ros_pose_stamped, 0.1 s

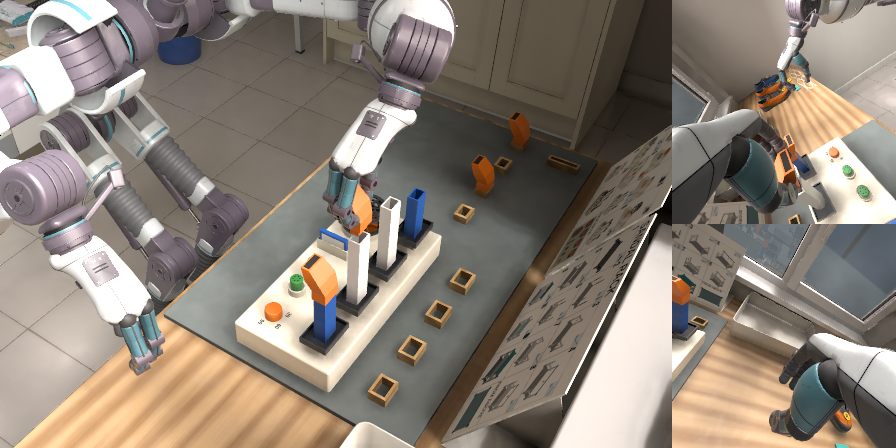R 641 -623 236, 0 0 -100, 97 -26 0, 45, tips 22 26 153, 30 90 155, 6 91 155. L 791 -269 312, 0 0 -100, 0 100 0, 36, tips 22 -30 153, 33 -86 155, 9 -86 155. Base. Camera 1240 -1025 1077, -40 62 -68, 83 55 1
right_pose: {position: {x: 0.6414, y: -0.6235, z: 0.2356}, orientation: {x: -0.792, y: -0.610, z: 0.003, w: 0.000}}
right_gripper: {position: 0.0445}
right_thumb: {thumb_x: 0.0216, thumb_y: 0.0255, thumb_z: 0.1528}
right_index: {index_x: 0.0296, index_y: 0.0904, index_z: 0.1545}
right_middle: {middle_x: 0.0061, middle_y: 0.0905, middle_z: 0.1548}
left_pose: {position: {x: 0.7910, y: -0.2694, z: 0.3124}, orientation: {x: 0.000, y: 1.000, z: -0.001, w: 0.001}}
left_gripper: {position: 0.0361}
left_thumb: {thumb_x: 0.0219, thumb_y: -0.0297, thumb_z: 0.1532}
left_index: {index_x: 0.0334, index_y: -0.0863, index_z: 0.1547}
left_middle: {middle_x: 0.0090, middle_y: -0.0861, middle_z: 0.1546}
base: {forward: 0.0000, left: 0.0000, turn_left: 0.000}

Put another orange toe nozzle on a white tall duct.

right_pose: {position: {x: 0.6413, y: -0.6233, z: 0.2354}, orientation: {x: -0.792, y: -0.610, z: 0.003, w: 0.000}}
right_gripper: {position: 0.0446}
right_thumb: {thumb_x: 0.0214, thumb_y: 0.0257, thumb_z: 0.1529}
right_index: {index_x: 0.0297, index_y: 0.0902, index_z: 0.1545}
left_pose: {position: {x: 0.7914, y: -0.2692, z: 0.3105}, orientation: {x: 0.002, y: 1.000, z: 0.001, w: -0.001}}
left_gripper: {position: 0.0215}
left_thumb: {thumb_x: 0.0238, thumb_y: -0.0512, thumb_z: 0.1481}
left_index: {index_x: 0.0328, index_y: -0.0749, index_z: 0.1522}
left_middle: {middle_x: 0.0088, middle_y: -0.0754, middle_z: 0.1511}
base: {forward: 0.0000, left: 0.0001, turn_left: 0.000}
